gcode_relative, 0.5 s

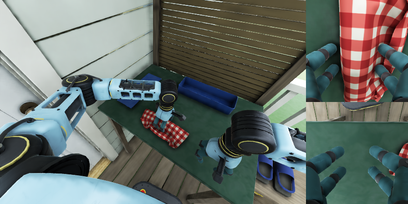R 303 -111 920, 1 0 -100, 19 98 0, 36, tips 18 -26 131, 19 26 131, -19 26 131, -19 -26 131. L 428 98 840, 0 1 -100, -98 21 0, 60, tips 19 38 131, 19 -38 131, -19 -38 131, -19 38 131. Base. Head 23 50. Camera 125 30 1364, 59 25 -76, 39 -92 0

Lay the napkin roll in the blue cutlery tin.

T1 G91 G1 X0.0 Y0.0 Z0.0 A0.0 B0.0 C0.0 S35.8
T2 G91 G1 X0.0 Y0.0 Z0.0 A0.0 B0.0 C0.0 S41.5
T2 M100 (thumb) 0.0 -7.5 0.0
T2 M100 (index) 0.0 7.0 0.0
T2 M100 (middle) 0.0 7.0 0.1
T2 M100 (ring) 0.0 -7.0 0.0
